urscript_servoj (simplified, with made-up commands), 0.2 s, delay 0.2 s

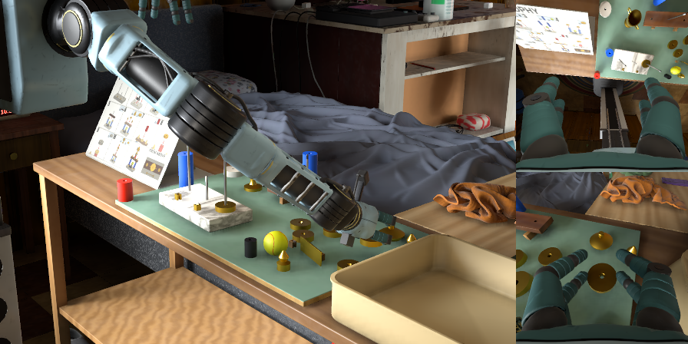R joints 0 67 -33 73 4 16 150, 518 -487 68, 85 19 -50, 22 -97 0, 38, tips 19 -27 131, 19 27 131, -19 29 131, -19 -29 131. L joints 120 29 -98 88 -64 97 -31, 468 97 442, 0 0 -100, 0 -100 0, 112, tips 19 66 131, 19 -66 131, -19 -66 131, -19 66 131. Torso joints 779. Base. Camera -628 -1339 654, 66 68 -31, 72 -70 0
right: servoj([-0.0085, 1.1741, -0.5726, 1.2828, 0.0704, 0.2753, 2.6139])
right: rq_move(169)
right: set_thumb([0.019, -0.027, 0.131])
right: set_index([0.019, 0.027, 0.131])
right: set_middle([-0.019, 0.029, 0.131])
right: set_ring([-0.019, -0.029, 0.131])
left: servoj([2.1021, 0.5027, -1.7150, 1.5433, -1.1103, 1.7015, -0.5335])
left: rq_move(0)
left: set_thumb([0.019, 0.066, 0.131])
left: set_index([0.019, -0.066, 0.131])
left: set_middle([-0.019, -0.066, 0.131])
left: set_ring([-0.019, 0.066, 0.131])
set_torso([0.779])
set_base([0.000, 0.000, 0.0000])

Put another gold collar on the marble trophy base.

right: servoj([-0.6660, 1.3782, 0.1039, 1.7867, 0.3136, -0.0073, 2.5260])
right: rq_move(168)
right: set_index([0.019, 0.028, 0.131])
right: set_middle([-0.019, 0.026, 0.131])
right: set_ring([-0.019, -0.025, 0.131])
left: servoj([2.1019, 0.5035, -1.7152, 1.5431, -1.1107, 1.7014, -0.5344])
set_base([0.000, 0.000, -0.0001])
